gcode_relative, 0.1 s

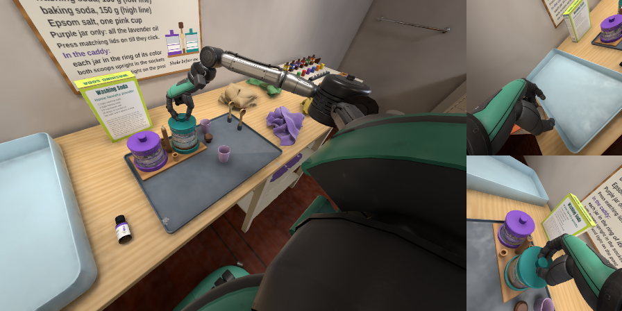R 582 -268 149, 2 2 -100, 71 71 3, 15, tips 15 31 124, 25 61 126, 6 61 125, -10 43 56, -22 42 51. L 407 385 298, -1 -1 -100, -97 26 1, 29, tips 15 -17 124, 15 -78 125, 6 -44 74, -10 -40 66, -22 -39 59. Base. Head -42 42. Camera 117 -56 494, 46 -50 -73, -66 -74 8

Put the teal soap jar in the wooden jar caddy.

T1 G91 G1 X0.4 Y0.4 Z-4.2 A0.0 B0.0 C0.0 S0.4
T2 G91 G1 X0.0 Y0.0 Z0.0 A0.0 B0.0 C0.0 S28.9
